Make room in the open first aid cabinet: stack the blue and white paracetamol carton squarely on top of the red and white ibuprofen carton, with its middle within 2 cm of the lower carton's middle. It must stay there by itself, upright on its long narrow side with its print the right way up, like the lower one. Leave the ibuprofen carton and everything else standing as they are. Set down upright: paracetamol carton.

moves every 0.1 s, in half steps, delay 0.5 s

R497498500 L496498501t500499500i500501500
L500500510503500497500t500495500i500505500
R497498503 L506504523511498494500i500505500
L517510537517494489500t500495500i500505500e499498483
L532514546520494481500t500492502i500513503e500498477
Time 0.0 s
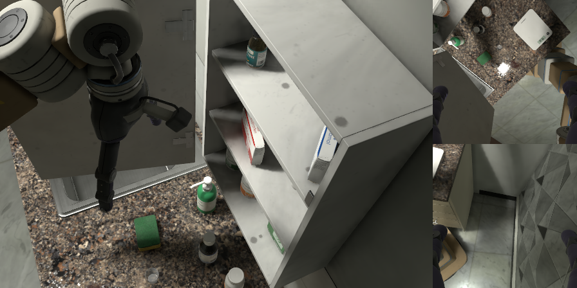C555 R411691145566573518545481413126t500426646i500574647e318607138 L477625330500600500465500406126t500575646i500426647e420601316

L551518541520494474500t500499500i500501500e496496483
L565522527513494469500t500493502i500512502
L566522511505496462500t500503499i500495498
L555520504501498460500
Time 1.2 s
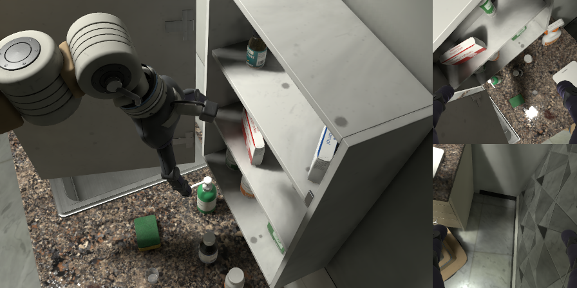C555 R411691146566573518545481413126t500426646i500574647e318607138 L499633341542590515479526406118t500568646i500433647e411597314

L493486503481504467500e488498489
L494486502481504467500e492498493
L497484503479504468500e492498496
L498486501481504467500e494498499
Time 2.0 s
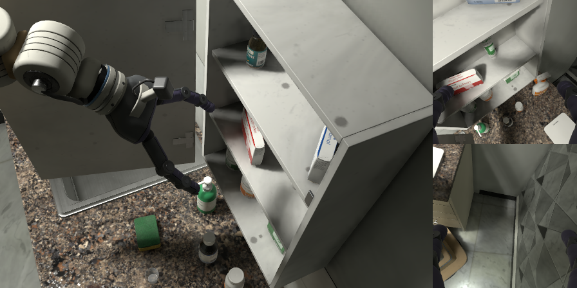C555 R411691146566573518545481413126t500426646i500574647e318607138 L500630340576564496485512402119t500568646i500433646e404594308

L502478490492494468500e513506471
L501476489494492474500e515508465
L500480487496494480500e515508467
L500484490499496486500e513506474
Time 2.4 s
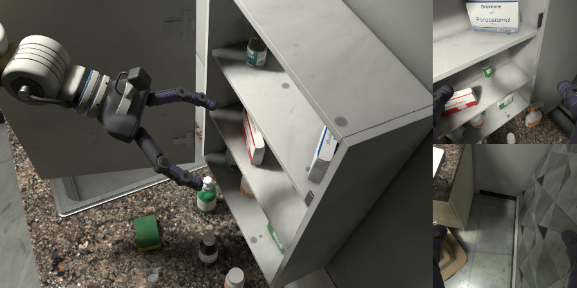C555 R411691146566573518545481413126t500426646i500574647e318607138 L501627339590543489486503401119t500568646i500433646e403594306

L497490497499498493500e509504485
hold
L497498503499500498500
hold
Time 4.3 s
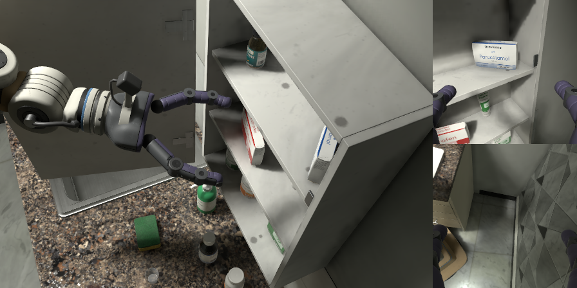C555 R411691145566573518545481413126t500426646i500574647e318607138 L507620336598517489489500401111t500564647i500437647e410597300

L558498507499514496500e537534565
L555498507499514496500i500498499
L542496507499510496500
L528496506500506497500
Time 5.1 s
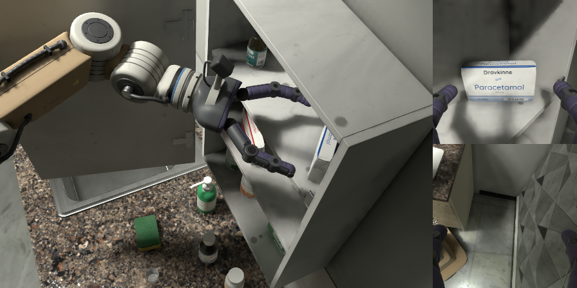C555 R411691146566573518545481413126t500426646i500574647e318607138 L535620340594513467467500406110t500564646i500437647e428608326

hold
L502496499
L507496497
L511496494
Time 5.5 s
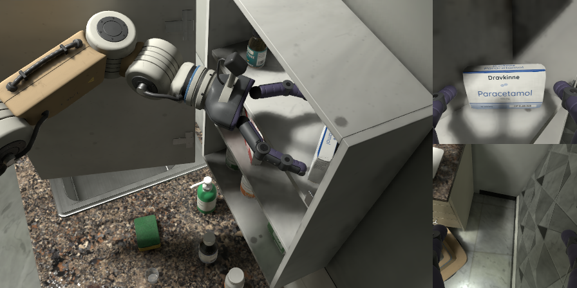C555 R411691146566573518545481413126t500426646i500574647e318607138 L538620340593512466465500406111t500564646i500437647e431611330

L509496492
L505496491
L502496490
L499496493
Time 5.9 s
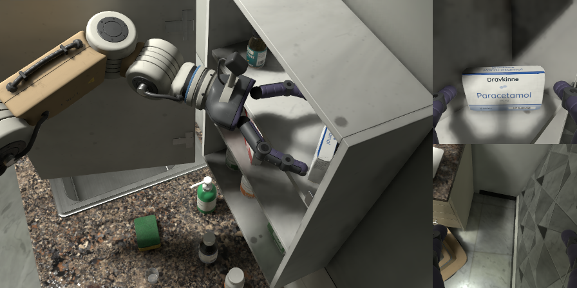C555 R411691146566573518545481413126t500426646i500574647e318607138 L538620340593512465465500406111t500564646i500437647e431612331

L498496494
L495496494
L494496492
L492496491
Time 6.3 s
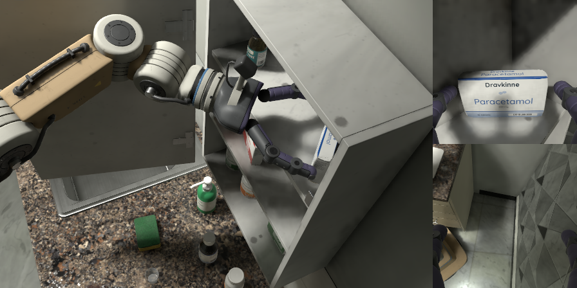C555 R411691146566573518545481413126t500426646i500574647e318607138 L541620339593512465465500406111t500564646i500437647e433613330

L492496491
L492498491
L494498492
hold
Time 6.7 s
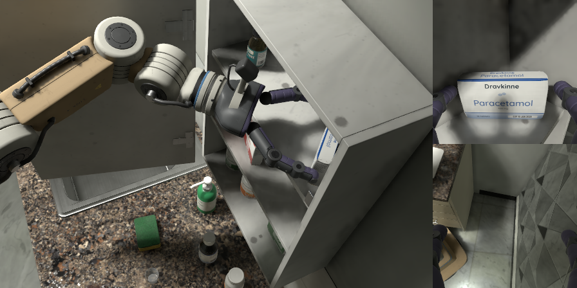C555 R411691146566573518545481413126t500426646i500574647e318607138 L541620337593512465465500406111t500564646i500436646e433613329

L498496501
L503496503
L504496502
L503498497
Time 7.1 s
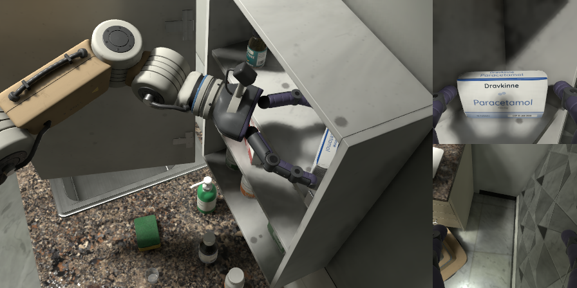C555 R411691146566573518545481413126t500426646i500574647e318607138 L540620335593512465465500406111t500564646i500436646e433611327

L502498496
hold
hold
hold
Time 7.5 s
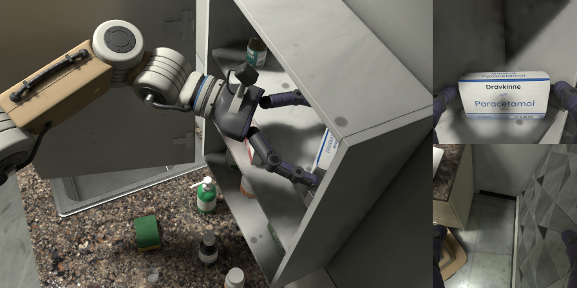C555 R411691146566573518545481413126t500426646i500574647e318607138 L541620335593512465465500406111t500564646i500436646e433612327

hold
hold
L493496498
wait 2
L496496498
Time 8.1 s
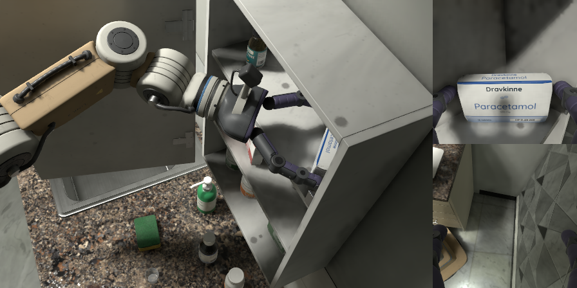C555 R411691146566573518545481413126t500426646i500574647e318607138 L542620335593512465465500406111t500564646i500436646e434612328

hold
hold
L499498498500504500500
hold
L500498500500504500500
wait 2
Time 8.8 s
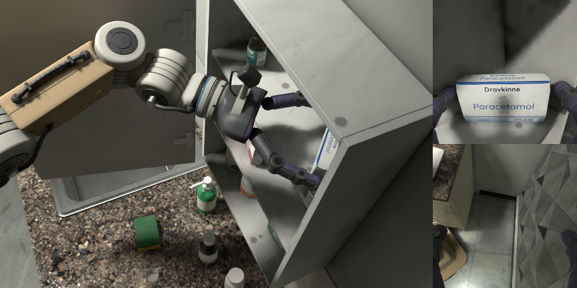C555 R411691146566573518545481413126t500426646i500574647e318607138 L542620335593512465465500406111t500564646i500436646e433612327

hold
Lt500494500i500505500
hold
Li500505500
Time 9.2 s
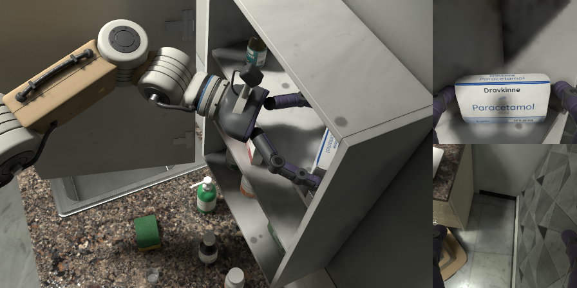C555 R411691146566573518545481413126t500426646i500574647e318607138 L542620334592512463463500407111t500564646i500436646e434614329

Lt500501500i500501500
Lt500499501i500506501
Lt500495502i500512502
Lt500491502i500515502
Lt500491501
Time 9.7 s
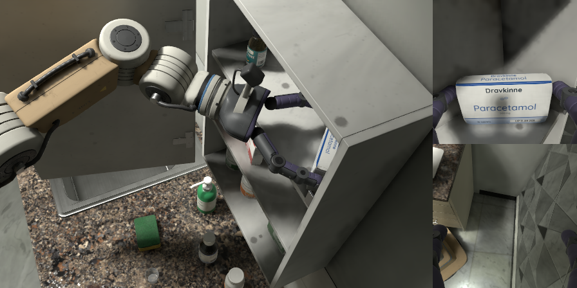C555 R411691146566573518545481413126t500426646i500574647e318607138 L542620334592512463462500407103t500560646i500440646e434614330

Lt500489501i500514501
hold
hold
L486486501500498500500
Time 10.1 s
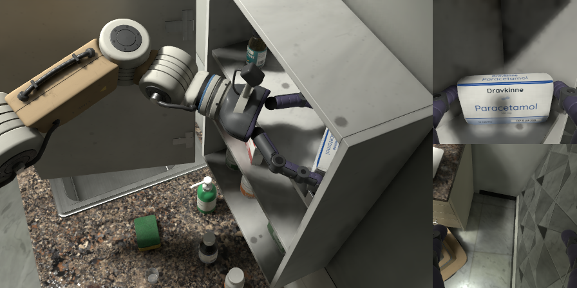C555 R411691146566573518545481413126t500426646i500574647e318607138 L542620335592512463462500407101t500560646i500442647e434614330

L471478503500494500500
L450480505500488500500
L428484507500484500500
L417484508500480500500e441448434
L414486511501476502500e439456431
L412492515501476502500e442466431
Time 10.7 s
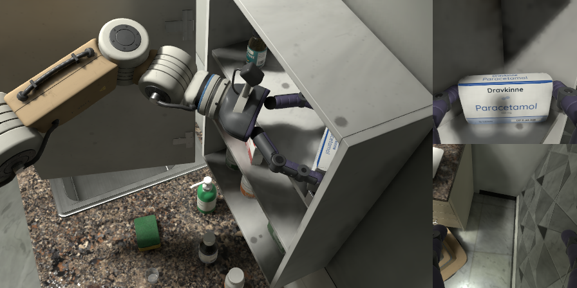C555 R411691146566573518545481413126t500426646i500574647e318607138 L542619335592512463463500407099t500559647i500443647e434613329

L416504517501476502500e459480430
L427528528501474502500e484494436
L444554535500476500500
L462576541498478501500
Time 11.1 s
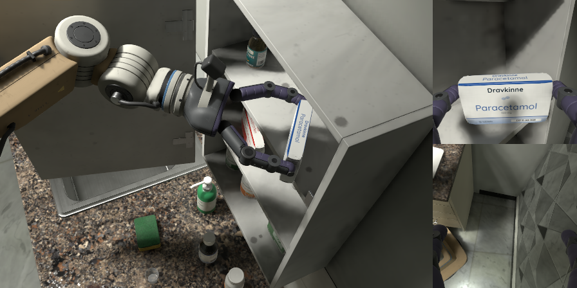C555 R411691146566573518545481413126t500426646i500574647e318607138 L529616337596511474474500404099t500559647i500443647e424603318

L475586546500480503500
L486584550501482502500
L495574551500482500500
L509554549498484501500e536518519
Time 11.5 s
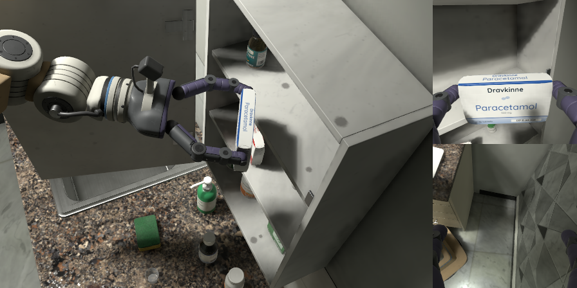C555 R411691145566573518545481413126t500426646i500574647e318607138 L512617341599512492492501400099t500559647i500443647e415598303

L523534548498486501500e537520514
L534516545500488500500e538522508
L539506545500490500500
L541500544500490500500
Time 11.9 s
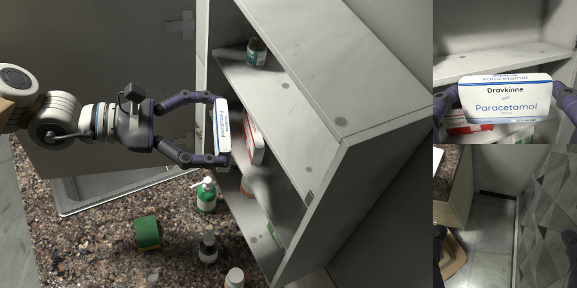C555 R411691145566573518545481413126t500426646i500574647e318607138 L506635350599512507507501400099t500559647i500443647e419600303

L540498543500490500500
L531498534502492499500
L522498524502494499500
L510496512
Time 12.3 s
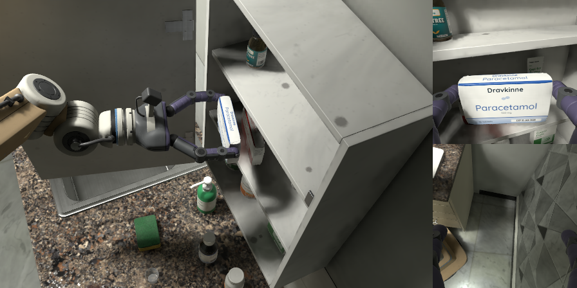C555 R411691146566573518545481413126t500426646i500574647e318607138 L511644361598512517517500402099t500559647i500443647e427604307

hold
hold
hold
L499500498500504500500
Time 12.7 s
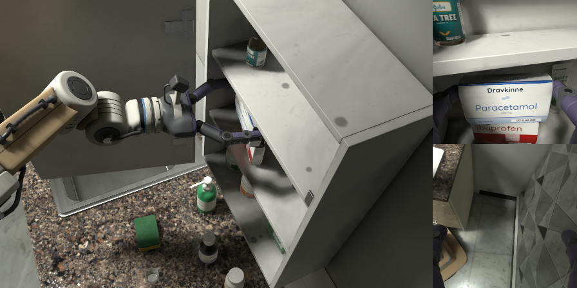C555 R411691146566573518545481413126t500426646i500574647e318607138 L520644370596512523523500403099t500559647i500443647e434609309

L500502500500508500500
L500504503500510500500
L500502500500510500500
L500504500
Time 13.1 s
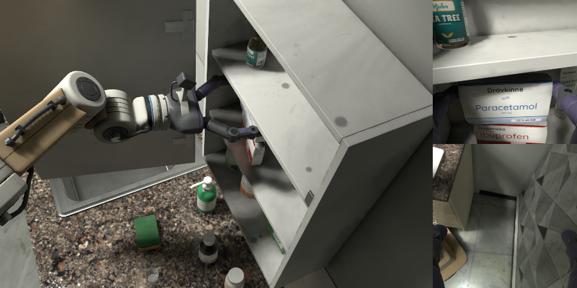C555 R411691146566573518545481413126t500426646i500574647e318607138 L521644372596512525525501403099t500559647i500443647e435610309

L497506500499504498500
hold
hold
hold
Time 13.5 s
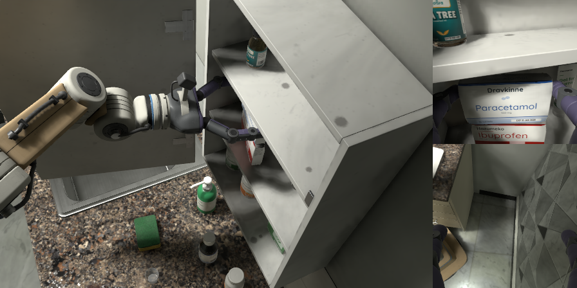C555 R411691145566573518545481413126t500426646i500574647e318607138 L522645371597512520520501402099t500559647i500443647e435610312

Lt500493501i500511501
Lt500498500i500504500
Lt500501500i500499500
Lt500503500i500497500
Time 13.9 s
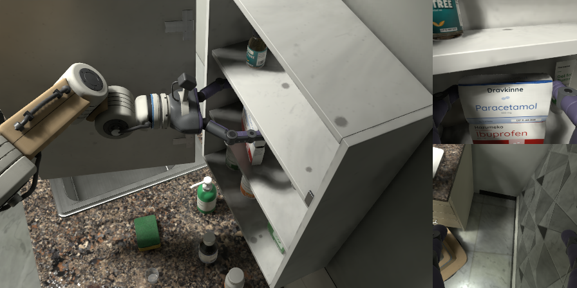C555 R411691146566573518545481413126t500426646i500574647e318607138 L522647371598512517517500401099t500559647i500443647e436611315

Lt500505500i500495500
Lt500508500i500491500
Lt500505500i500493500
Li500496500
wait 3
L486496499e492494499
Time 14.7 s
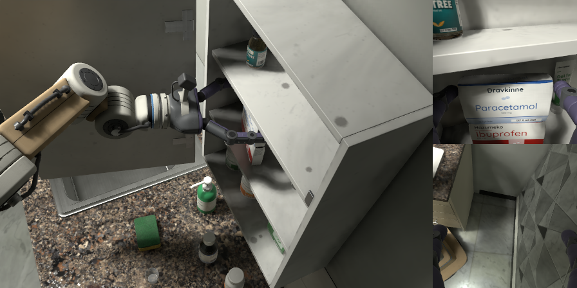C555 R411691146566573518545481413126t500426646i500574647e318607138 L522647371598512517517500401112t500565647i500437647e436611315

L473496496e486490499
L468496495e487488497
L467496494e489490496
L464496491500498500500e488488492
L459498487500496500500e485486484
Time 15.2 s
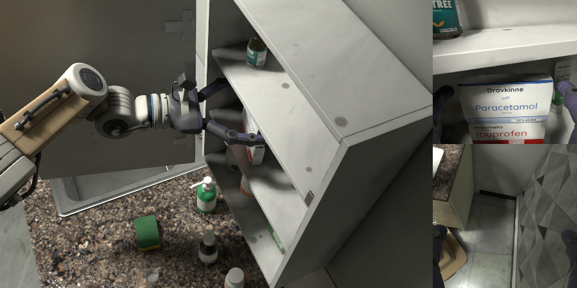C555 R411691146566573518545481413126t500426646i500574647e318607138 L522647371598512517517500401118t500568647i500433647e436611315

L447498479500494500500e478482476
L435498473500494500500
L432496473501492502500
L437496476500492500500
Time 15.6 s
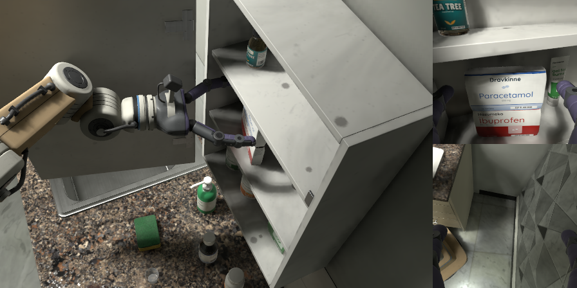C555 R411691146566573518545481413126t500426646i500574647e318607138 L516647370598512517517500402118t500568647i500433647e433609315

L452498479
L469498487498498501500
L483498495
hold
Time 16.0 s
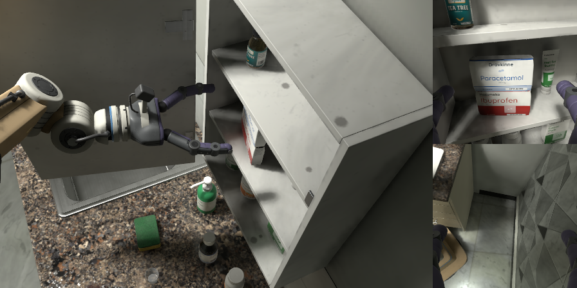C555 R411691146566573518545481413126t500426646i500574647e318607138 L504647366597512522522500402118t500568647i500433647e428605311

hold
hold
hold
hold
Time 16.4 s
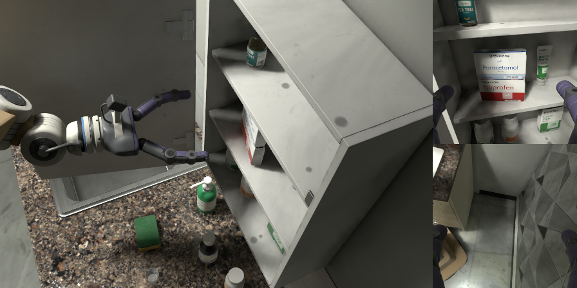C555 R411691145566573518545481413126t500426646i500574647e318607138 L495646361596512525525500403118t500568647i500433647e422601307

L497498503
L498500504
hold
L497498503
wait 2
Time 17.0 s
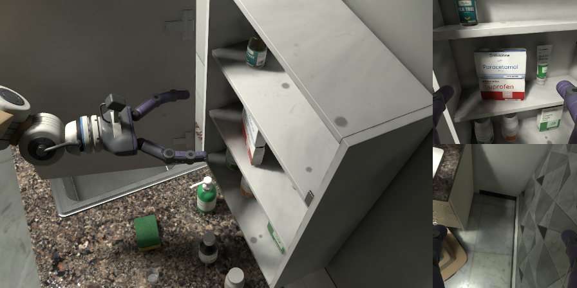C555 R411691145566573518545481413126t500426646i500574647e318607138 L495646362596512525525500403118t500568647i500433647e422601306

hold
hold
hold
hold
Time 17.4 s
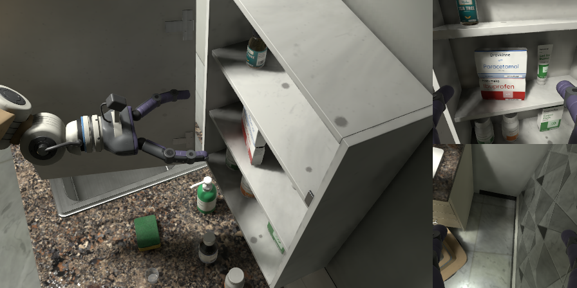C555 R411691145566573518545481413126t500426646i500574647e318607138 L495647362596512525525500403118t500568647i500433647e422601307

hold
hold
hold
hold
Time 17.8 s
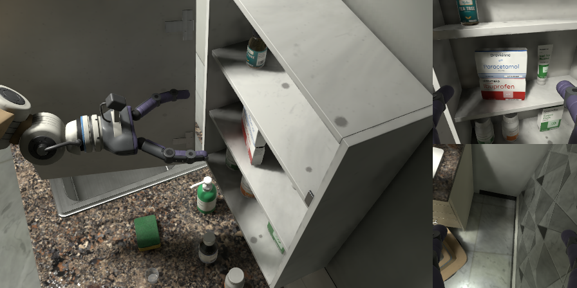C555 R411691145566573518545481413126t500426646i500574647e318607138 L495647362596512525525500403118t500568647i500433647e422601307

hold
hold
hold
hold
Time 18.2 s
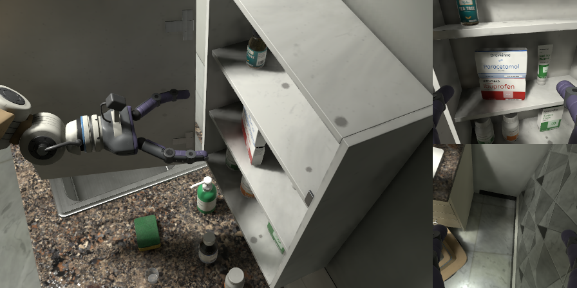C555 R411691145566573518545481413126t500426646i500574647e318607138 L495647362596512525525500403118t500568647i500433647e422601307

done
